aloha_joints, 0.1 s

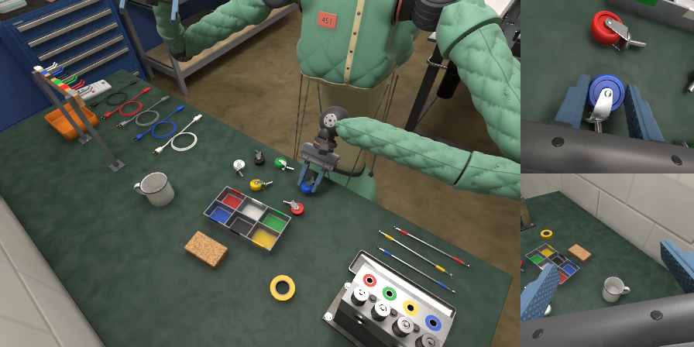R joints 13 58 31 144 -98 76 -7, 534 -385 482, 81 46 -35, 57 -73 37, 110. L joints 60 44 -94 140 -164 90 95, 539 73 33, 64 -9 -76, -5 -100 7, 38. Torso joints 670. Camera 1058 282 760, -52 -38 -76, -50 86 -9
[1.039, 0.770, -1.644, 2.446, -2.871, 1.566, 1.656, 0.35, 0.219, 1.006, 0.547, 2.508, -1.718, 1.326, -0.117, 1.00, 0.670]

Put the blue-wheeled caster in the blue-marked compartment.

[1.157, 0.765, -1.768, 2.453, -2.870, 1.521, 1.760, 0.26, 0.218, 1.005, 0.548, 2.508, -1.718, 1.326, -0.118, 1.00, 0.671]
